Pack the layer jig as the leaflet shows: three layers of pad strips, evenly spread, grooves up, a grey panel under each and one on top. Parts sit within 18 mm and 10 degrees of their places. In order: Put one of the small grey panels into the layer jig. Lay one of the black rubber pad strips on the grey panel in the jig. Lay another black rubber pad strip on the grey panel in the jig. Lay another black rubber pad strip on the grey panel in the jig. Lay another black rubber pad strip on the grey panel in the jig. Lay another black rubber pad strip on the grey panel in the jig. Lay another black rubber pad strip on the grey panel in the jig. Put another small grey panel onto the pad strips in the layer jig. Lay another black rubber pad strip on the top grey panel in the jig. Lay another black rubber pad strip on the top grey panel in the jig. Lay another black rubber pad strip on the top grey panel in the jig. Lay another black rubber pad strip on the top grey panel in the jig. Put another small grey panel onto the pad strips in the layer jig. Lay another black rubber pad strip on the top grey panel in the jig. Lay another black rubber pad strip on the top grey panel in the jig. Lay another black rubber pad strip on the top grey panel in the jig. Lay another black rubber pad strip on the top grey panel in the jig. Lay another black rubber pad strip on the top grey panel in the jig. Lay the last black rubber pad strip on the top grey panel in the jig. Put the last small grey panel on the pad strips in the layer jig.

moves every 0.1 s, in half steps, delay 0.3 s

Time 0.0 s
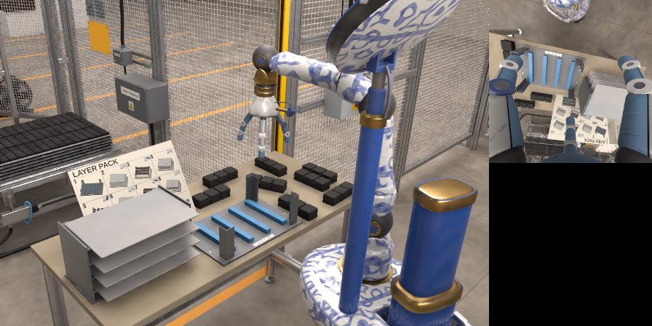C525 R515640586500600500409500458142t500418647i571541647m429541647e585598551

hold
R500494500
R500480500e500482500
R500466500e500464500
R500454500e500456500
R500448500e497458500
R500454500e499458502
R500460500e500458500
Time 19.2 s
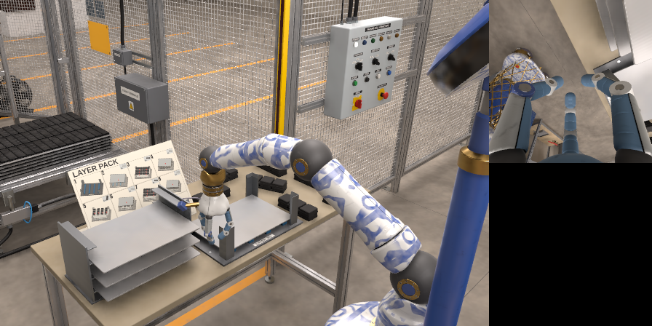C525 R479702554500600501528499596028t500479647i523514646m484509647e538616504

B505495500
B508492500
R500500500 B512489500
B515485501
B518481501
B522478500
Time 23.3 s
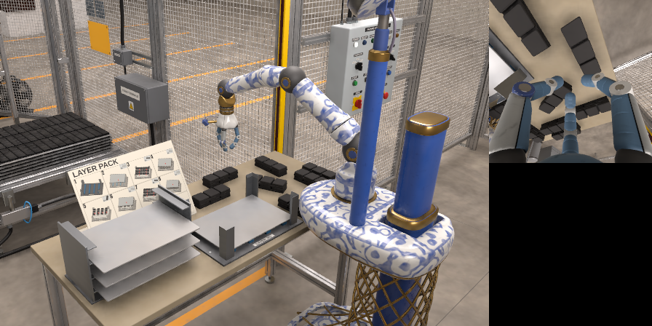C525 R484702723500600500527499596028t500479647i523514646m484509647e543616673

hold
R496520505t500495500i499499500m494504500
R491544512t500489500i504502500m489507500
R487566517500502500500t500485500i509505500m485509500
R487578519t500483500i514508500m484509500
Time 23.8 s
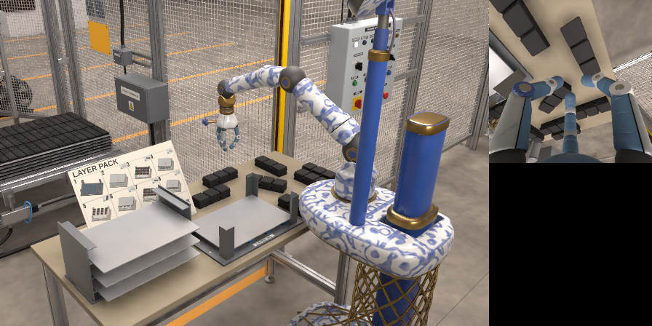C525 R484702723500600500527499596028t500479647i523514646m484509647e543616673

R487574519t500483500i516509500m484509500
R487564517500502503500t500483500i516509500m484509500
R491546512t500488500
R494530509
R496514505
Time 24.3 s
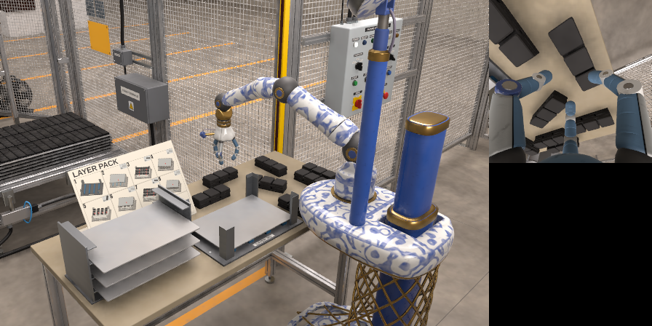C525 R480719727501600500528500596066t500458647i535521646m465520647e538628678

hold
hold
hold
R500500500
R502502499
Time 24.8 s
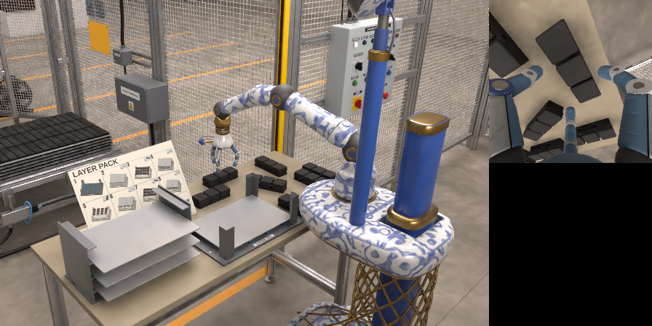C525 R479727729500600500529500596091t500446647i546527646m454527647e537635680

R505516496
R506532495500502497500
R506544495
R503546498500500500500
R502536499
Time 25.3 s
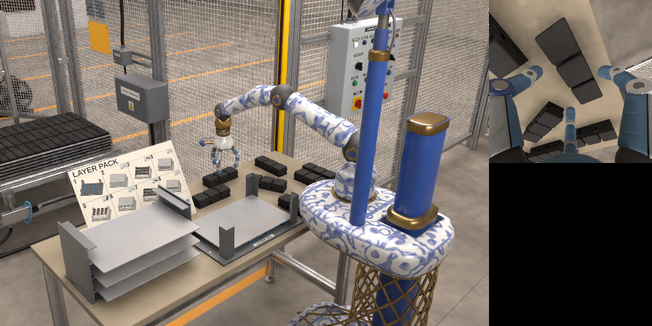C525 R479729729500600500529500596091t500446647i546527646m454527647e537635680

R500526500
R500514500
hold
hold
hold
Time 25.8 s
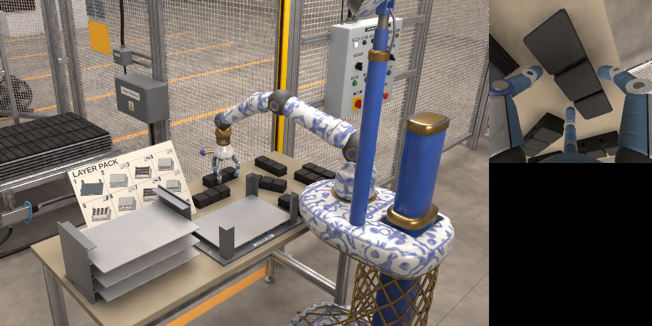C525 R480739728501600500529500596091t500446647i546527646m454527647e535640681

Rt500505500i495497500m505497500
Rt500511500i490494500m510494500
Rt500512500i489494500m510494500
Rt500512500i501500500m510494500
Rt500501500i499499500m501500500
Rt500503499i490494499m506497499
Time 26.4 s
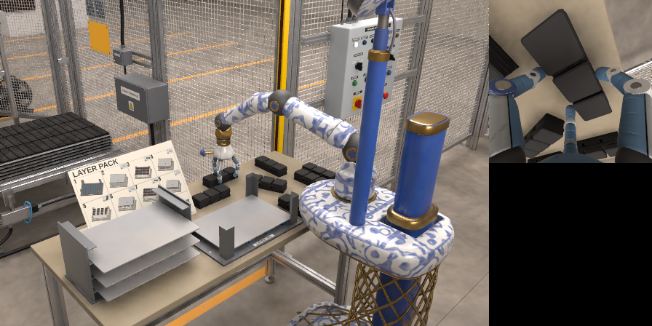C525 R480739728500600500529500596077t500454647i541523646m460523647e535640681

Rt500507498i483491497m512494497
Rt500512497i481489496m516491495
R500488497m515494496
R502466496t500513497i479487494m515496496
R507448482t500512497i479486494m512499498
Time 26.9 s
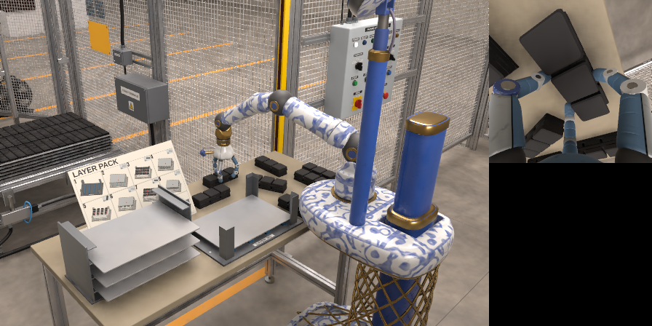C525 R480739728500600500529500596065t500460646i538522647m466517646e535640681

R514440458i479485494
R520438433i481485495m512500498
R528440413500500500500i481485494
R531444400
R533446396
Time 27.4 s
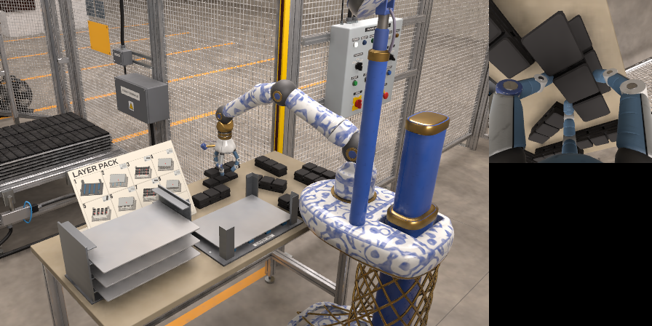C525 R482728722500600500529500596059t500464646i538523647m470514645e537630677

R533446396i479488494m512496496
R533446396
R533448396
R533450396
R532456402
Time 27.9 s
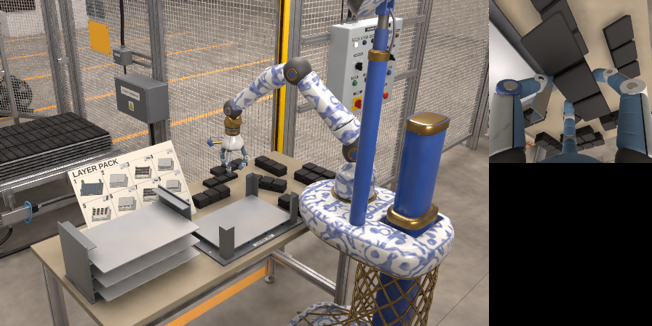C525 R491713695499600501529499596058t500465646i538522647m471513645e546605660

R530466409
R525488422i480487495m513499497
R519516439
R511548457
R507574475
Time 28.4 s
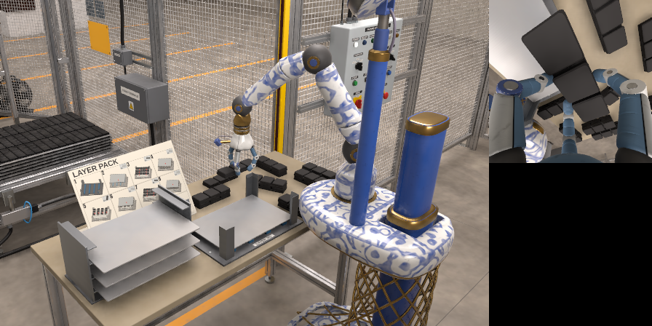C525 R499702668499600501529499596057t500465645i538522647m471512645e559591644

R503584488
R502578496498500501500
R500560500i480486495m513500497
R501542502
R502526499
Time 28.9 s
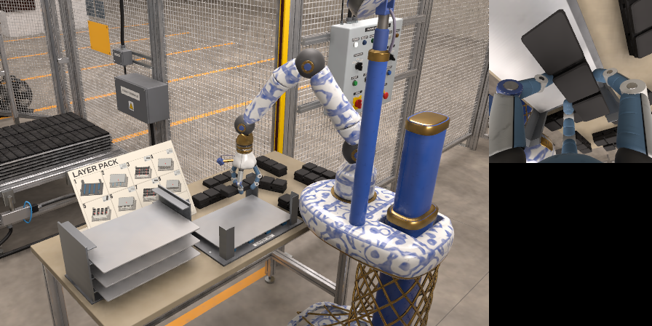C525 R502719660501600500529500596057t500465645i538522647m471512645e553594643

hold
R500500500
hold
hold
hold
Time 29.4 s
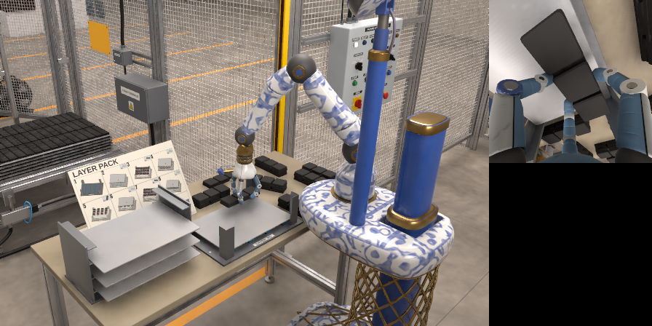C525 R502727660500600500529500596057t500465645i539522647m472513645e547599645

R510506510
R518514521i478487494m512501497
R517524520
R510532510
R504532505
R501526502
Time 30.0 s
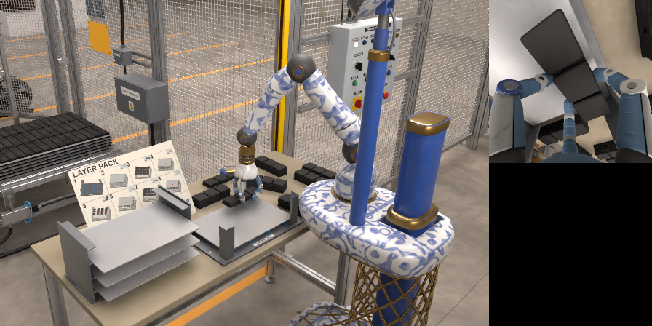C525 R504729663500600500529500596057t500465645i539522647m472513645e547599646

R500514500
hold
hold
R502500499t500504499i489493498m506500499
R502498499t500499500i500500501m501500500
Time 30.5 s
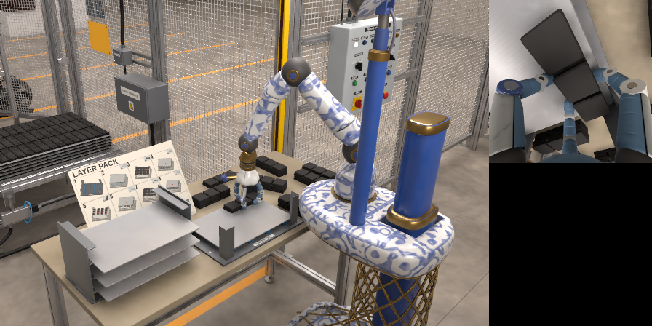C525 R505736664500600500529500596057t500466645i539522647m472514645e543603649

R500496500i501500500m499500500
Rt500498500i501500500m499501500
R500494500t500498500i500500499m498502500
R500490500t500497500i500500499m498502500
R501478502t500490501i504503500m489509501
R500462503t500489501i504503500m488510501
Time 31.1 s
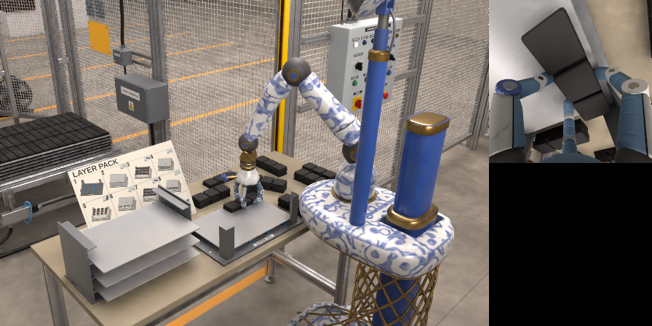C525 R505735664500600500529500596062t500464645i542524647m471513645e544603648

R496436508t500493501m492507501e539468496
R493414518t500498500i499500499
R488414534i497498500
R480428547i496498500
R474448566500500497500i496498500
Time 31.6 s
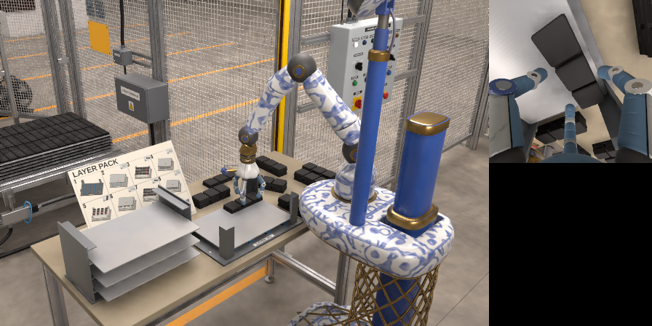C525 R504726664499600500529500596082t500453647i546526647m459523646e549598647

R469464583
R463486594
R458504605
R458518608
R458526608
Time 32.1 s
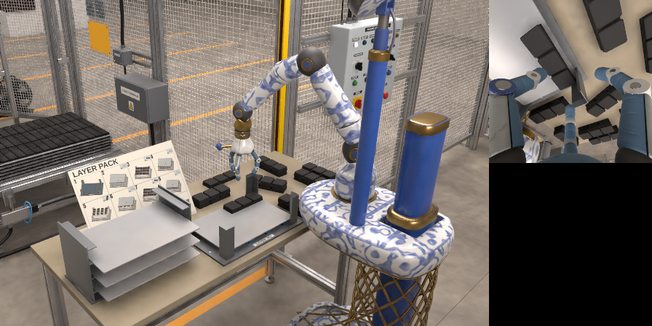C525 R499709679500600500529500596079t500453646i541524647m459523647e555595651

R459532607
R460536604
R464544596
R467554584
R476558562
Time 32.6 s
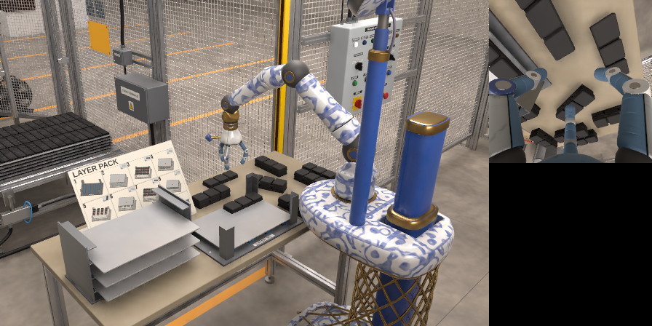C525 R488712706501600499529500596078t500453646i541524646m459523647e544611667

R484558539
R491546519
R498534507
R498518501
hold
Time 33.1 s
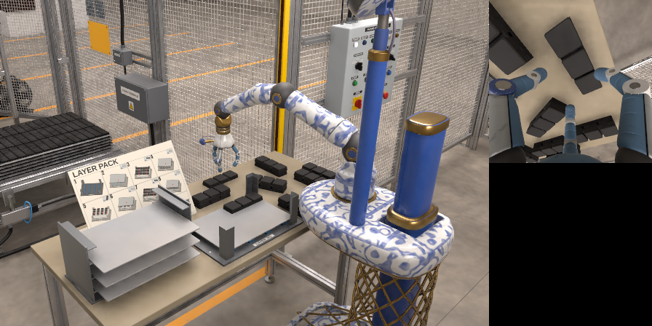C525 R480727728501600499529500596078t500453646i541524646m459523647e536634680

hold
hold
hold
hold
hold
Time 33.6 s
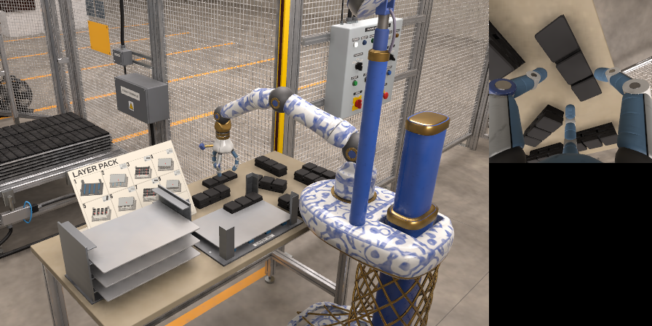C525 R479732729501600500529500596078t500453646i541524646m459523647e536637680

R483500487500498500500t500494500i505502500m495503500
R464498474t500493500i506503500m494504500
R455498466500498500500
R455500466
R463498473500498503500
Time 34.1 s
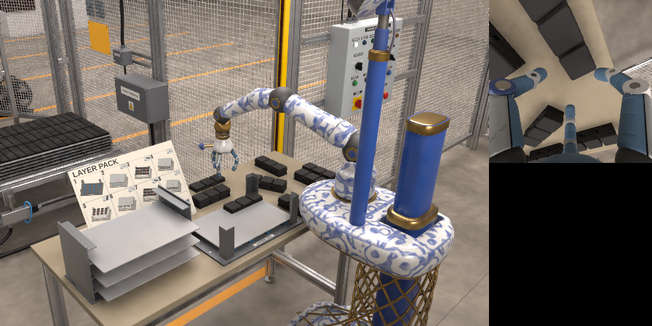C525 R478732728500600500529500596080t500452646i542524647m458524647e535638680

R473500480
R486498491
R495500496500500500500
R500500500
hold
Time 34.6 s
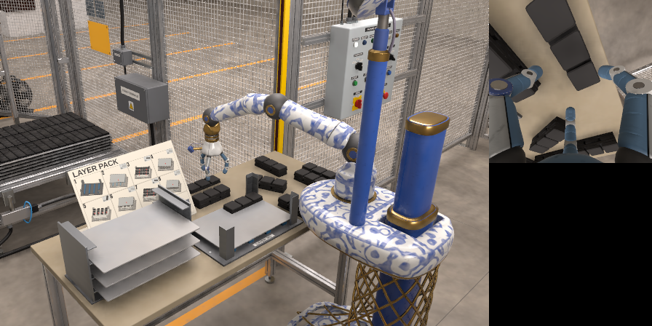C525 R467731720500600500527500596091t500446646i547527646m453527647e530642676

hold
hold
R487510492500502500500
R477524485500504500500
R481540487500504500500
R492548496500502500500
